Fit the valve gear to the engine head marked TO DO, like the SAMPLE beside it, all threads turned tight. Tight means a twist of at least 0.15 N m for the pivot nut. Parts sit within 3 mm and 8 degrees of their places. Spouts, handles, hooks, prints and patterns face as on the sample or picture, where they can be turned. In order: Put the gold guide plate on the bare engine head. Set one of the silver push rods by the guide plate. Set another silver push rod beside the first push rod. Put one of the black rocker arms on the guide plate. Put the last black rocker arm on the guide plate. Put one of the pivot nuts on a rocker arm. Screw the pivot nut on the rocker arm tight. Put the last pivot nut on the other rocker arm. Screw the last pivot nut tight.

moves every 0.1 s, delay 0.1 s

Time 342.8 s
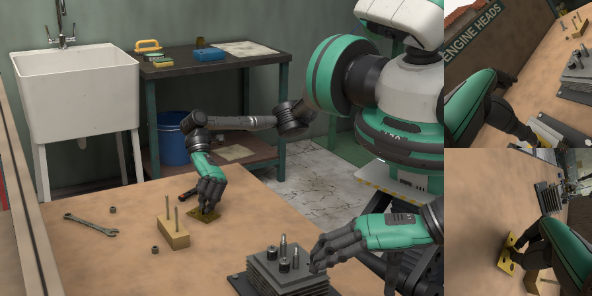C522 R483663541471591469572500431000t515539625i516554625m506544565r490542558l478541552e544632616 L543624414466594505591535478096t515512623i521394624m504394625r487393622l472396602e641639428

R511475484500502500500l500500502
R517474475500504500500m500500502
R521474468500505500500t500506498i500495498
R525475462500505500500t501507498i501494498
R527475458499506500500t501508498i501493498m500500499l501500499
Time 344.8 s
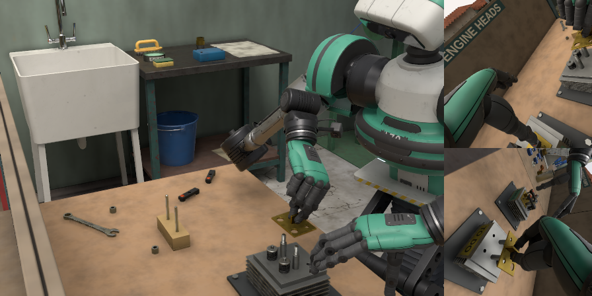C522 R531630467461591483542501409000t515539624i517554625m507544565r490542558l478541553e509632558 L543624414466594505591535478096t515512623i521394624m504394625r487393622l472396602e641639428

R502507496
R501504500
hold
hold
hold
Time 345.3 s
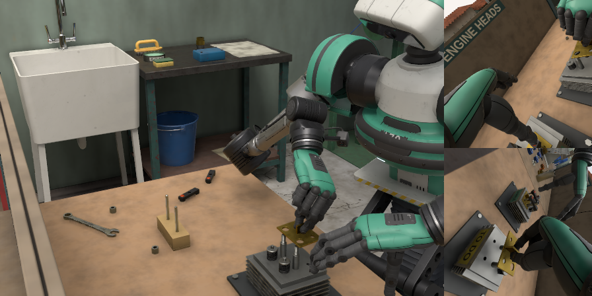C522 R532632465461591482542500409000t515539624i517554625m507544565r490542558l478541553e510633558 L543624414466594505591535478096t515512623i521394624m504394625r487393622l472396602e641639428

R499500500498502500500
R498501499497503500500
R498503499496505500500
R498505499495505501500
R499509499496504501500
R500511500
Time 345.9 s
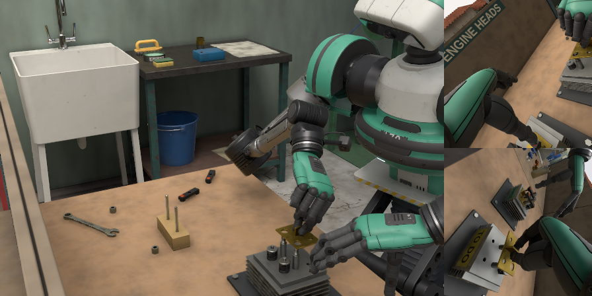C522 R531634464460589479537495407000t515539624i517554625m507544565r490542558l478541553e512635562 L543624414466594505591535478096t515512623i521394624m504394625r487393622l472396602e641639428

R500510500
R500507501
R500503500
hold
hold
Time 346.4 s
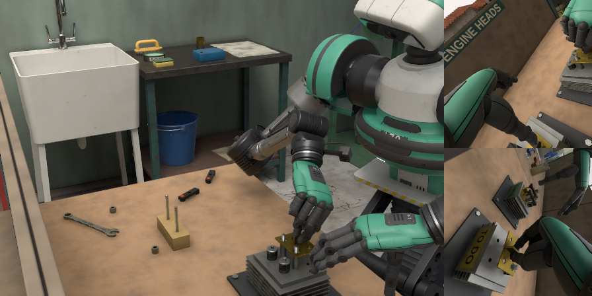C522 R531638464459589479536494407000t515539624i517554625m507544565r490542558l478541553e512636564 L543624414466594505591535478096t515512623i521394624m504394625r487393622l472396602e641639428

hold
R500501501499500500500
R500503501t502508498i501493498m500500499
R500505501
R500505500
R500505500
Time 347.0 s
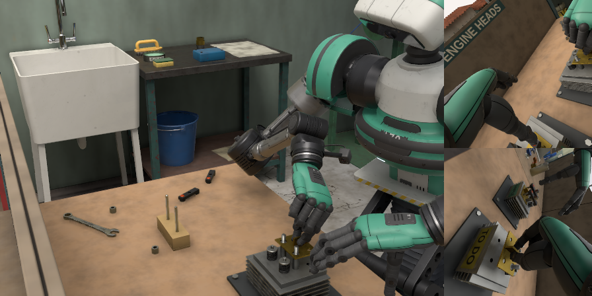C522 R531639464459589478536493407000t515539625i517554625m507544564r490542558l478541553e513637565 L543624414466594505591535478096t515512623i521394624m504394625r487393622l472396602e641639428

R500505500
R500505500
R500505500
R500506500
R500506501
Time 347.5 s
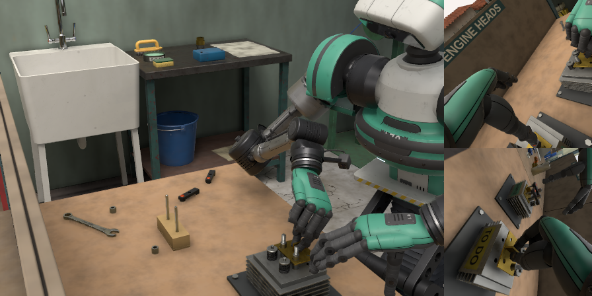C522 R530642464459589478536493407000t515539625i517554625m507544564r490542558l478541553e514638567 L543624414466594505591535478096t515512623i521394624m504394625r487393622l472396602e641639428

R500506501
R500505500
R500505500
R500505500
R500504501
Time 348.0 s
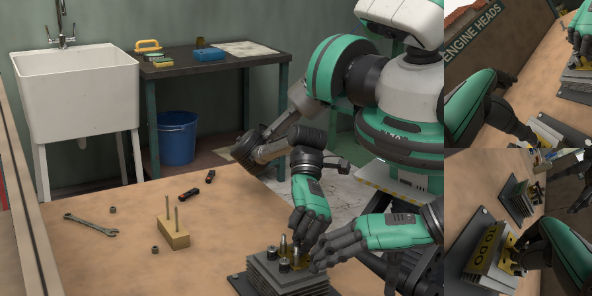C522 R530645464459589478536493407000t515539625i517554625m507544564r490542558l478541553e515638568 L543624414466594505591535478096t515512623i521394624m504394625r487393622l472396602e641639428

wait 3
Rt501504499i500496499
Rt500499500i500499500
R500498500i500501500
R500497500t500498500i500501500
Rt500498500i500502500
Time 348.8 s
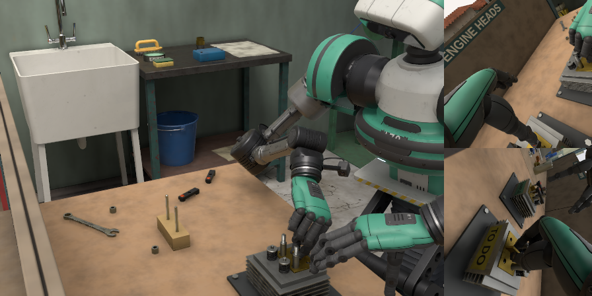C522 R530646464459589478536493407000t514538625i516556626m507544564r490542558l478541553e515638568 L543624414466594505591535478096t515512623i521394624m504394625r487393622l472396602e641639428

Rt500497500i500503500
Rt500494500i499505500m500499503r500499502l500500502
Rt501496500m500499505r500499504l500500503
Rm500500504l500500503
R500499500m500500502r500500503l500500503
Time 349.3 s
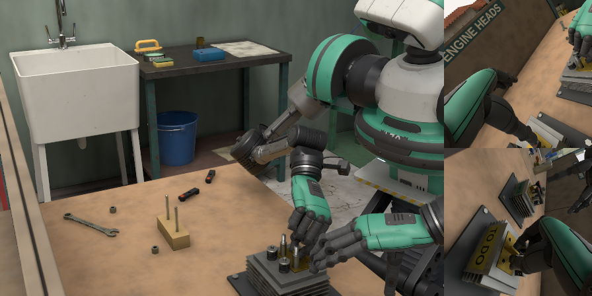C522 R530645464459589478536493407004t515533625i515561626m507543568r490541561l478541555e514638568 L543624414466594505591535478096t515512623i521394624m504394625r487393622l472396602e641639428

R500496500m500500502
R500491500r500500502
R500484500m500500502r500500502l501500501
R500478500m500500502
R498474502m500500502r500500501l500499501
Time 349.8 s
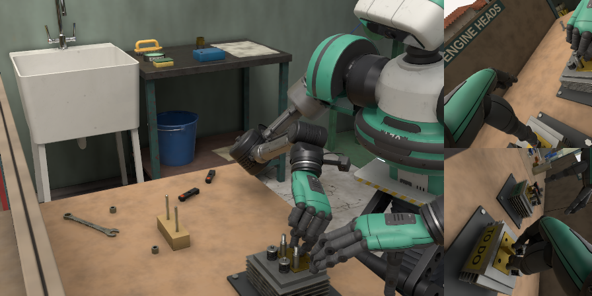C522 R530641464459589478536493407005t515533625i515561626m507543571r490541564l478541558e513637565 L543624414466594505591535478096t515512623i521394624m504394625r487393622l472396602e641639428

R495473505t500499499i500501499m499500502r500499501l500499501
R487477511501499499500t500498499i500502499m499500502
R479482517t500498500r500499501
R469490525501499499500m500500501l501499501
R462496531501498499500
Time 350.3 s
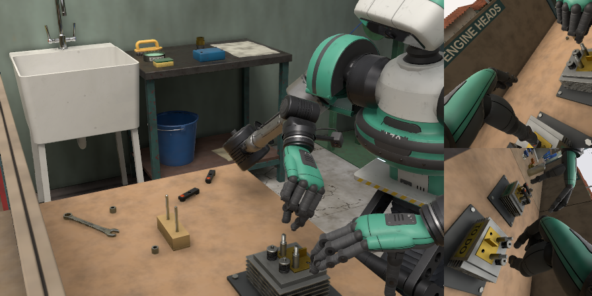C522 R524630470460589478537494407007t515531624i516563625m506543574r490540566l478540559e509632570 L543624414466594505591535478096t515512623i521394624m504394625r487393622l472396602e641639428

R458501534502498499500
R458502534502498500500e503484549
R458504534502498500500e507483547
R458505535e509481545
R457506535502499499500
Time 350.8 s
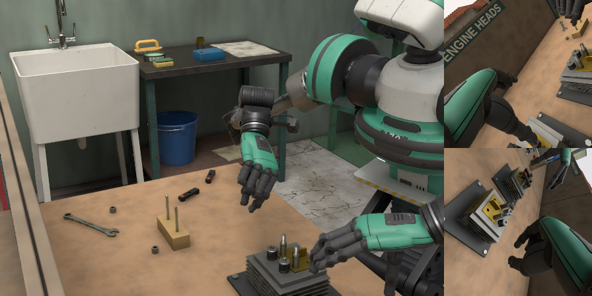C522 R504630487462590479540496409008t515531625i515563625m506544574r490540566l479539560e511623595 L543624414466594505591535478096t515512623i521394624m504394625r487393622l472396602e641639428

R457506535502498499500
R457505534502498499500
R458506535e511490521
R458506535502499500500
R458506535502498500500
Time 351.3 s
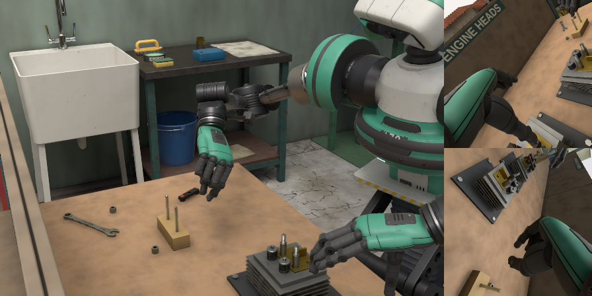C522 R482633505464591480542497410008t515531625i515563625m506544574r490540566l479539560e516616609 L543624414466594505591535478096t515512623i521394624m504394625r487393622l472396602e641639428

R459506533502498500500
R462508531502498500500
R470510525502499500500
R478510519502499500500
R487509511
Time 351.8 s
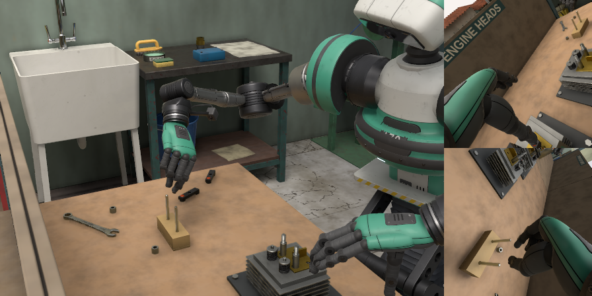C522 R464638520465592481545499411008t515531625i515563625m506544574r490540566l479539560e518616610 L543624414466594505591535478096t515512623i521394624m504394625r487393622l472396602e641639428

R493507505
hold
hold
R500500500
hold
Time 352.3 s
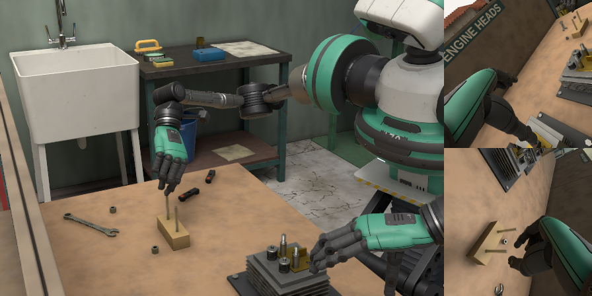C522 R461640523465592482546500411008t515531625i515563625m506544574r490540566l479539560e518616610 L543624414466594505591535478096t515512623i521394624m504394625r487393622l472396602e641639428

hold
R503503501
R504507502
R503514502
R501518501t500504500i500499501
R500515500t500506500i500497501
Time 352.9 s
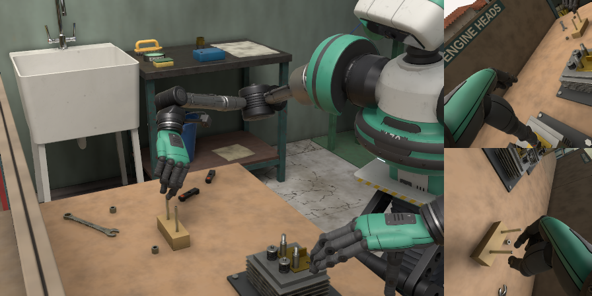C522 R462645523465592482546500411007t515531625i515563625m506544574r490540566l479539560e520619611 L543624414466594505591535478096t515512623i521394624m504394625r487393622l472396602e641639428

R500508500t500506500i500495500
Rt500505500i501493500
R501501500t500505500i501494500
Rt500505500i501494500
Rt500502499i500496499
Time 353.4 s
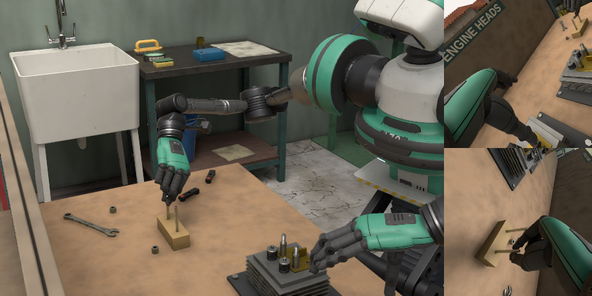C522 R462647523465592482546500411000t515538625i516556627m506544574r490540566l479539560e521619611 L543624414466594505591535478096t515512623i521394624m504394625r487393622l472396602e641639428

Rt501505498i501494498m500500498r500500498l500501498
Rm500500497r500500497
Rt501508498i501493498m500500497l501500497
Rm500500497r500500497l500500498
hold
Ri501492498m500500497r500501498l500501498
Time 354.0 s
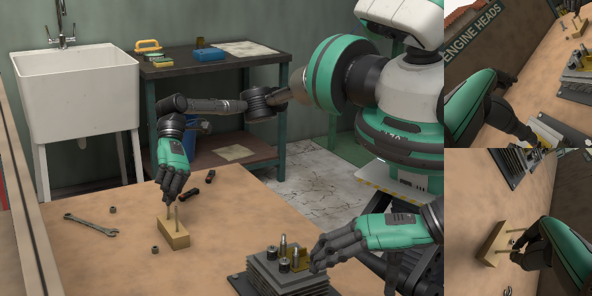C522 R462647523465592482546500411000t515539625i516555626m506544570r490540562l478540556e521619611 L543624414466594505591535478096t515512623i521394624m504394625r487393622l472396602e641639428

R500499500
R500497500r500501499
R500494500m500500499r500501499
R500488500
R500483500
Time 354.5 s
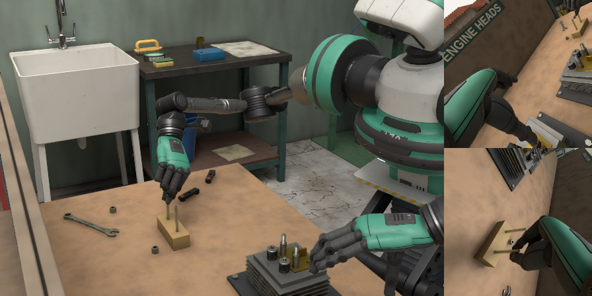C522 R462645523465592482546500411000t515539625i516555626m506544568r490541560l478540555e520619611 L543624414466594505591535478096t515512623i521394624m504394625r487393622l472396602e641639428

R501476499
R503471498
R508466494
R513464490
R519464485
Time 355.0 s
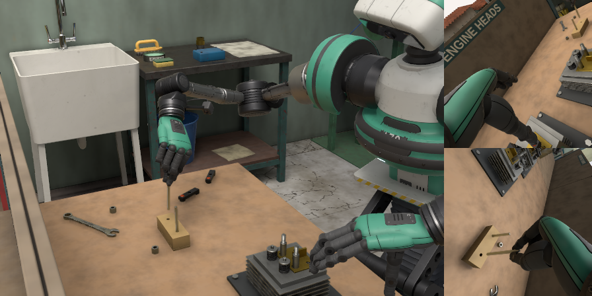C522 R465630521465592482546500411000t515539625i516555626m506544567r490541560l478540555e516613610 L543624414466594505591535478096t515512623i521394624m504394625r487393622l472396602e641639428

R525465480
R532469475500500499500
R537474472
R541481469
R543486466
